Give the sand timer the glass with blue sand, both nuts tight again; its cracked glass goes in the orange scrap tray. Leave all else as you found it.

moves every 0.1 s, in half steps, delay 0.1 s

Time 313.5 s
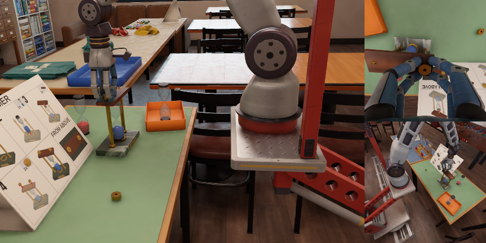C523 R439586517500600499514499401011t519487646i518513647m482514646r482486646e503457497

R500500500502374501500t500504500i500495500m500496500r500504500
R500500500500382500500t500504500i500495500r500504500
R500500500500424500500t500504500i500495500m500496500r500505500
R500500500500470500500t500504500i500499499m500496500r500505500
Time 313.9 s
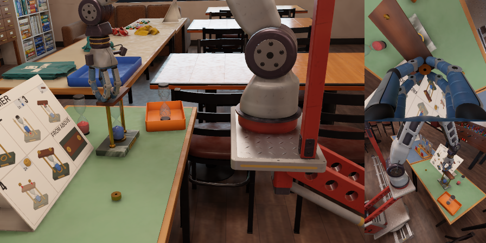C523 R439586517500600500584500445001t519491646i518509647m482510646r482490647e503457497

Rt500504501r500505500
Ri500500499m500495500
R500500500500508500500t500503498i500492497m500495498r500506497
R500500500500550500500t499506497i500486496m500490496r500511495
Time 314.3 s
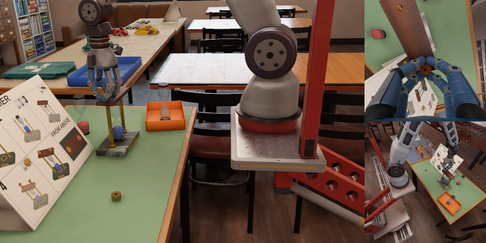C523 R439586517500600500586500449000t519494647i518509647m482507647r482493647e503457497

R500500500500596500500
R500500500500620500500t499505498i500491497m500494497r500507497
R500500500500626500500i500491497m500493497r500508497
R500500500500626500500t500507497i500491496m500492497
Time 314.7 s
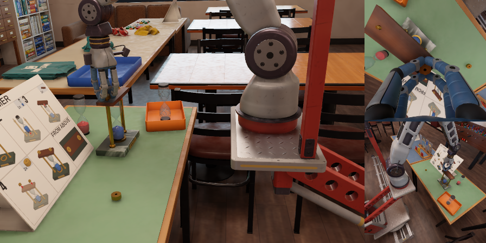C523 R439586517500600500537500407000t518493647i518506647m482507646r482494647e503457497

R500500500500626500500i500490495m500491496r500509496
R500500500500626500500
R500500500500626500500
R500500500500626500500i500490496
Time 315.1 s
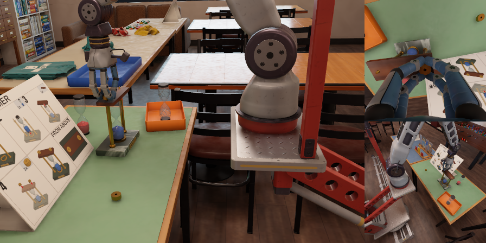C523 R439586517500600500450500413000t519493647i518505647m482507646r482494647e503457497

R500500500500626500500
R501500498500626500500
R501500498500628500500
R501500498500628500500
